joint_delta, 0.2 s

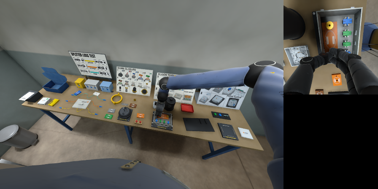R joints 88 17 -114 107 -67 -9 -1, 628 22 70, 0 0 -100, -100 0 0, 0, tips 0 -5 175, 15 5 177, -15 6 177. Torso joints 885. Base. Camera 132 21 849, 64 22 -74, 32 -95 0

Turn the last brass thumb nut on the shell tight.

R489504507497495494723501t500503499i500497499m500497499 B500500500
